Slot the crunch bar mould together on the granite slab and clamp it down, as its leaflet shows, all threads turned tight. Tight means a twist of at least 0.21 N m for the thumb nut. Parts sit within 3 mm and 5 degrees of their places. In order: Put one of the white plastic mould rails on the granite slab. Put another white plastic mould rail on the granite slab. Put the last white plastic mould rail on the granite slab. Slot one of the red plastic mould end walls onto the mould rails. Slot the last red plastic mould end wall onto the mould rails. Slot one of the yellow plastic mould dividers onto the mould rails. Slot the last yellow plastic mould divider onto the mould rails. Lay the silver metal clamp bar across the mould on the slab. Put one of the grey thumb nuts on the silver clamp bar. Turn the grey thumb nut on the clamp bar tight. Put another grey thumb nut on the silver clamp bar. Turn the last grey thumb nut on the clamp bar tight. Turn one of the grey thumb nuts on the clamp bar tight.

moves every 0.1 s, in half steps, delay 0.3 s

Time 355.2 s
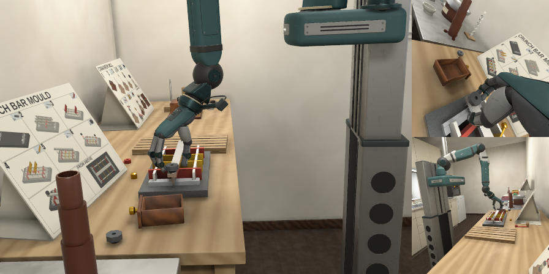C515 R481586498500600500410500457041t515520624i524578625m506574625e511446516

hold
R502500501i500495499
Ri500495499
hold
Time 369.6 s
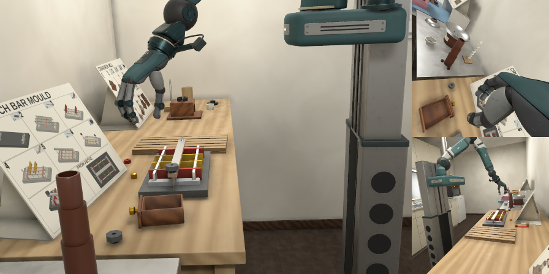C515 R468548471500600500416500445040t515519624i524574625m506575625e528420515

R464444407499492502500
R468456416499492502500
R476490439
R485526463499498502500
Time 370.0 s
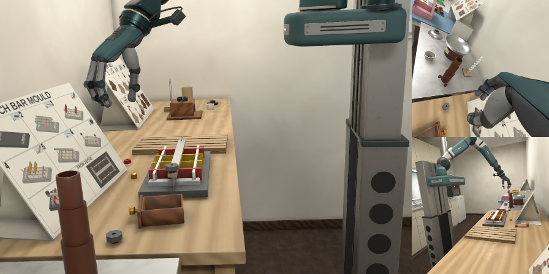C515 R460535450500600501421501439040t515519624i524574625m506575625e530421511

R493556481
R498576493
R500584500
R500586503
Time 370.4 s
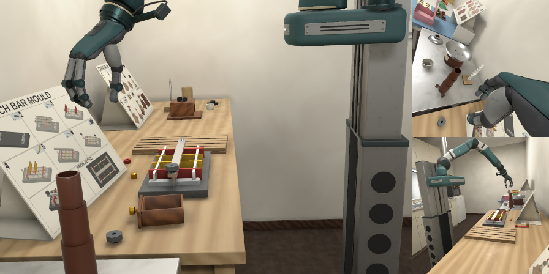C515 R455536439500600500423500436040t515519624i524574625m506575625e529428505

R500586503
R502584501500500500500
R500584500
R500584500
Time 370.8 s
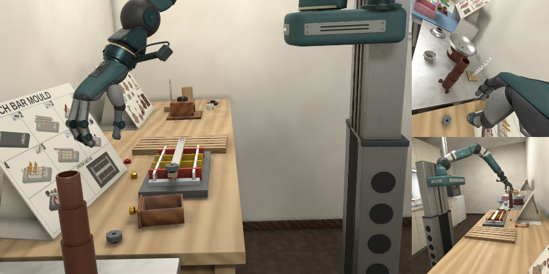C515 R455554438500600500423500436040t515519624i524574625m506575625e524439501

R500584503
R500584503
R500582503
R500576500
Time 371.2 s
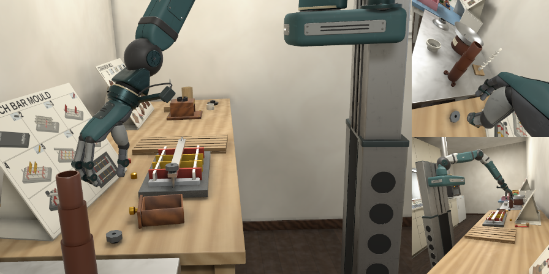C515 R455573438501600501423501436040t515519624i524574625m506575625e520454498

R500558500
R500538500
R502518501
hold
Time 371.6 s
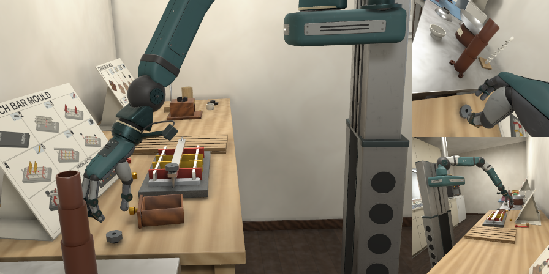C515 R455591438501600501423501436040t515519624i524574625m506575625e518469497

hold
hold
hold
R499508502
R499516502
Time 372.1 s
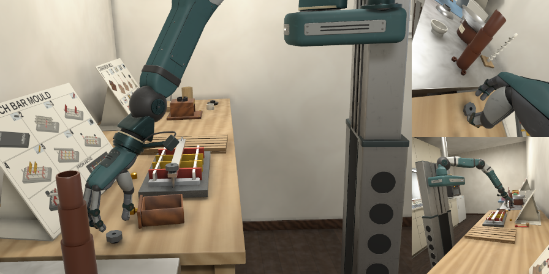C515 R455594438500600500423500436040t515519624i524574625m506575625e518474496

R500524500499500502500
R500530500
R502530501
R500522500
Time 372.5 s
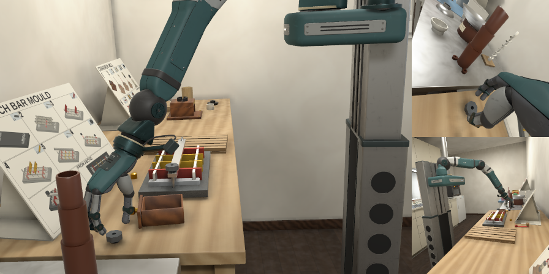C515 R454596439500600500423500436040t515519624i524574625m506575625e518476497

R500510500
hold
hold
Rt500505500i500495500m500496500
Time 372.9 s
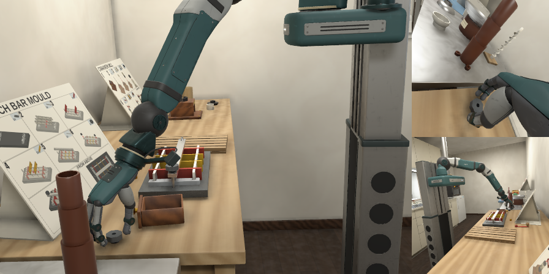C515 R454602438500600500423500436040t515519624i524574625m506575625e519482497

hold
Rm500496500
Rt500504500i500495500m500496500
Rt500504500m500496500
Ri500495500m500496500
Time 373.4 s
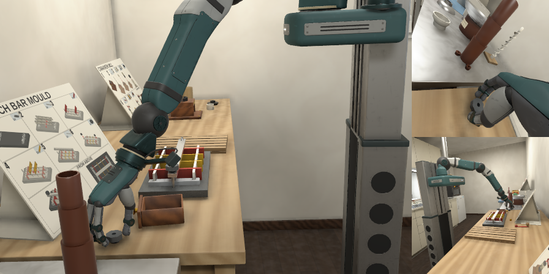C515 R455602439500600500423500436034t515522624i524570625m506572625e519483497

Rt500499500i500495500m500499500
Rt500505499i499498499m500499499
Rt501512497i499496498m500496498
Rt501518496i499495498m500494498
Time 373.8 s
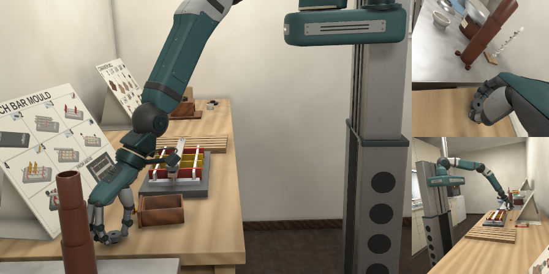C515 R455602439500600500423499436027t515525624i524566625m506568625e519483497

Rt501515496
Ri499493498m500493498
hold
hold
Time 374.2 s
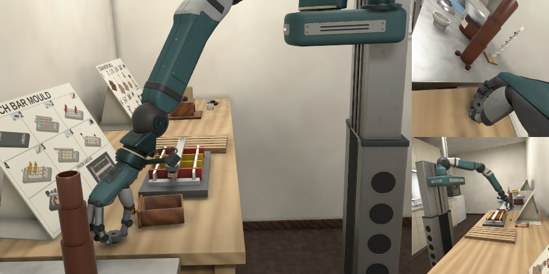C515 R455602439500600500423500436025t515526624i524565625m506568625e519483497

R500494500
R500486500
R500466500
R500444500
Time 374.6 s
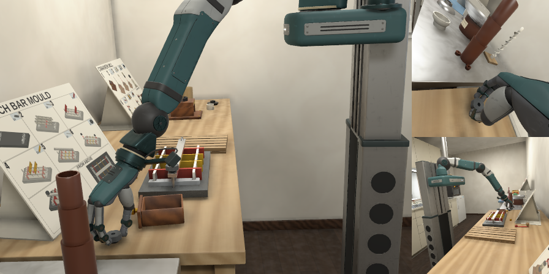C515 R455602439500600500423500436024t515527624i524565625m506568625e519483497

R500418500
R500398500
R500388500
R500386500
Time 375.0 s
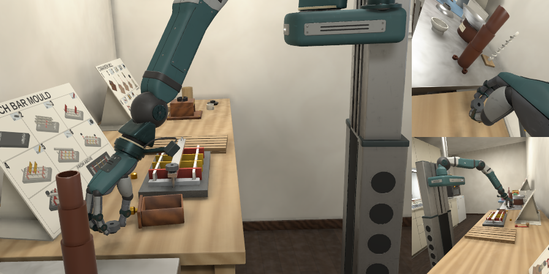C515 R454595438499600499423499436024t515527624i524565625m506568625e518475496

R500384500
R500384500
R500384500
R502386501
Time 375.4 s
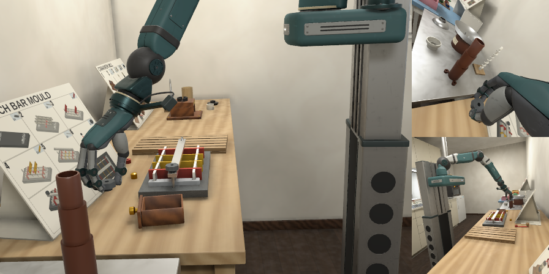C515 R454574438499600499423499436024t515527624i524565625m506568625e520454498

R500388503
R499398510501502498500
R495430536501506498500
R493464566500510500500
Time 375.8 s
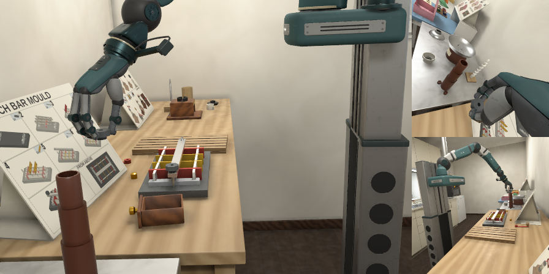C515 R455549438499600499423499436024t515527624i524565625m506568625e526435502

R492498591500514500500
R492522610501516498500
R495532618501518498500
R498530621500518500500
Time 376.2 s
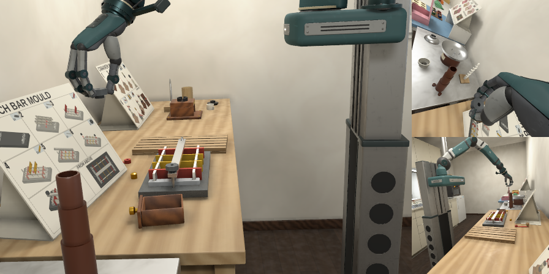C515 R454530446499600499421499439024t515527624i524565625m506568625e530423509

R502530619500518500500
R506530617500518500500
R510532616501518498500
R515532614501518498500
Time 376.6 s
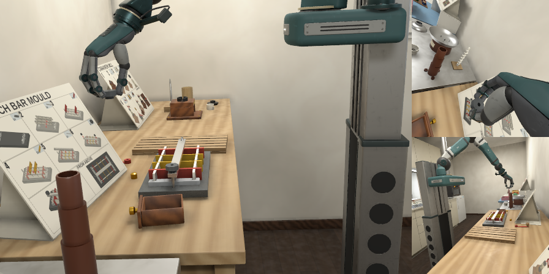C515 R453536471500600499413499450024t515527624i524565625m506568625e528418519

R517530614500518500500
R522530612500520500500
R525532607500520500500
R528532607501520498500
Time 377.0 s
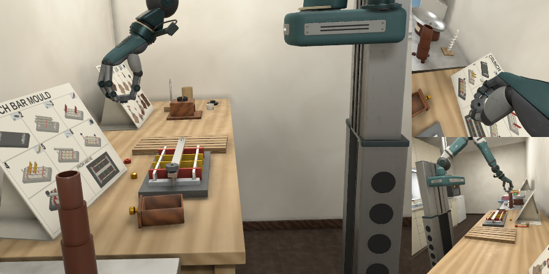C515 R456543495500600499407499463024t515527624i524565625m506568625e526416528

R531530604501520498500
R535530603502520501500
R538532600502520501500
R540532597501520498500
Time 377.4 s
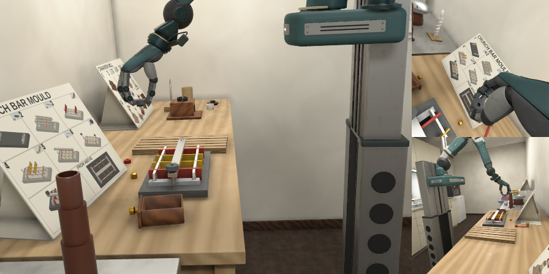C515 R461549516499600499403499476024t515527624i524565625m506568625e523416537

R543532594501522498500
R546530591500522500500
R548530585500522500500
R546528578500520500500
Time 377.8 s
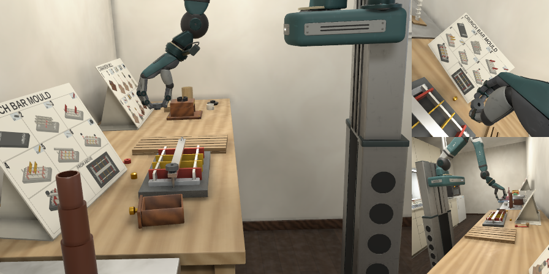C515 R471556540499600500400499494024t515527624i524565625m506568625e519418547

R535522560502516501500
R525514541501510498500t502514496m499492497
R513508522501504498500
R503502508
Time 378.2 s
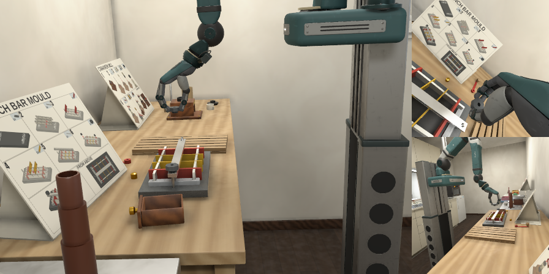C515 R481563557499600499401499510024t515527624i524565625m506568625e516423558

hold
hold
hold
R499514502
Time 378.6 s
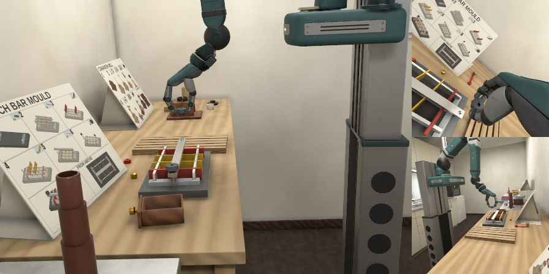C515 R484565562499600500401499515024t516528624i524565625m506567625e515424561

R497532500
R496550499
R496560499
R498554499
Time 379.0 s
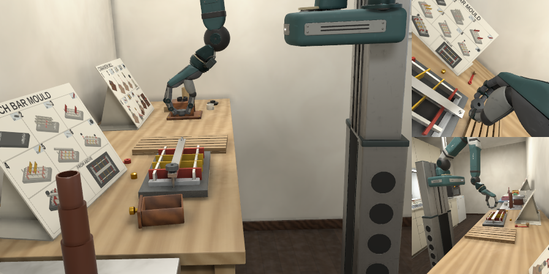C515 R484567562499600500401499515024t516528624i524565625m505567624e514426562

R500540500
R500526500
R502516501t500513497
hold
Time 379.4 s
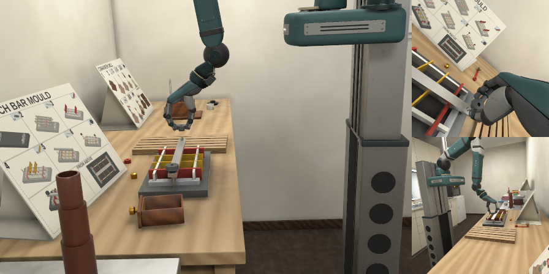C515 R483579562500600500401500515024t516528624i524565625m505567624e508437562

R500502500
hold
hold
hold
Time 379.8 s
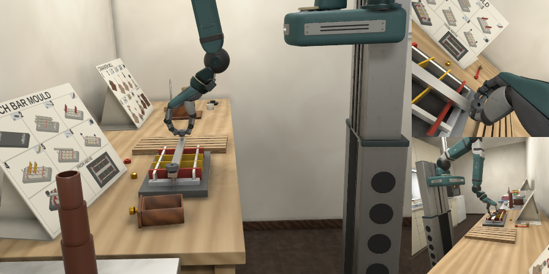C515 R483582562499600500401499515024t516527624i524565625m505567624e506442563

hold
R498502499
R498504499
R500504500
R502504501
R500506500
R500506500t500514496m501493498
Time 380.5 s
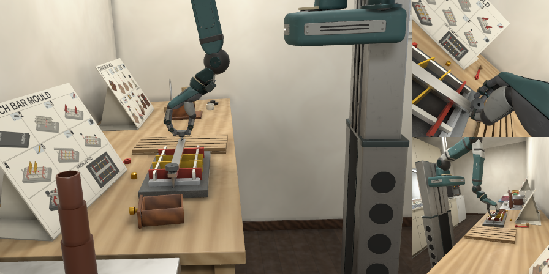C515 R483583562499600500401499515024t516527624i524565625m505567624e506442563

R500504500
hold
hold
hold
